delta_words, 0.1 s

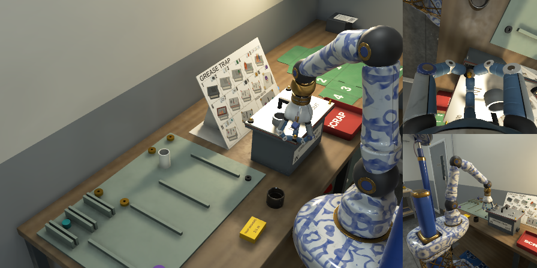R 295 889 1194, -1 100 1, -68 -1 73, 16, tips 0 -17 131, 14 8 131, -13 8 131. Base. Camera 1057, 0 59 81, 100 1 0

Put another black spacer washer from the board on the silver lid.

R right 0 close 15t500501500i498498499m501498500 B500500500
